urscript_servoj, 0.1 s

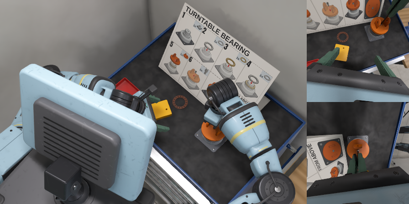R joints 103 34 -87 93 -87 96 153, 486 -172 132, 0 -1 -100, -100 7 0, 5. L joints 78 29 -69 125 -126 83 45, 416 9 122, 44 -41 -80, -68 -74 0, 106. Torso joints 510. Base. Camera -36 -322 1332, 35 28 -89, 53 -85 -6
servoj([1.7966, 0.6003, -1.5187, 1.6213, -1.5199, 1.6684, 2.6617]) # right
rq_move(244) # right
servoj([1.3680, 0.4983, -1.2016, 2.1735, -2.2031, 1.4541, 0.7930]) # left
rq_move(8) # left
set_torso([0.510])
set_base([0.000, 0.000, 0.0000])

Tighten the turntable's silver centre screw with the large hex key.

servoj([1.8003, 0.6004, -1.5156, 1.6262, -1.5225, 1.6737, 2.5807]) # right
rq_move(254) # right
